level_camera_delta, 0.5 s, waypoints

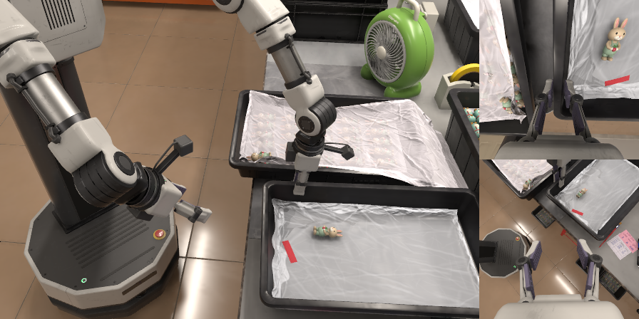R -91 635 522, 46 78 42, 67 0 -74, 64. L 144 818 730, -7 100 0, -6 0 -100, 19. Camera 890, 0 71 71, 100 0 0

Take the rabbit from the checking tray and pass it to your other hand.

R543615543506534491500 L355500467501488500489
